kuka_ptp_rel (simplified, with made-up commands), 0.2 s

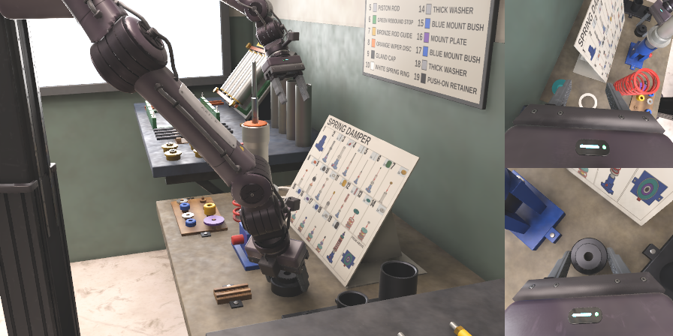R joints 36 24 -83 35 -25 11 -148, 488 -192 20, 24 41 -88, 86 -50 0, 67. L joints 69 66 -98 82 -36 20 -131, 545 315 301, 30 -51 -81, -86 -50 0, 66. Torso joints 943. Base. Camera 424 -1138 575, 0 95 -31, 100 -1 -3

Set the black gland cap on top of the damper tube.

R: PTP_REL {A1 0.15, A2 6.14, A3 1.35, A4 11.20, A5 -1.35, A6 -4.83, A7 1.81}
R: GRIP(55.0)
L: PTP_REL {A1 -0.01, A2 0.12, A3 0.01, A4 0.18, A5 0.03, A6 -0.07, A7 0.01}
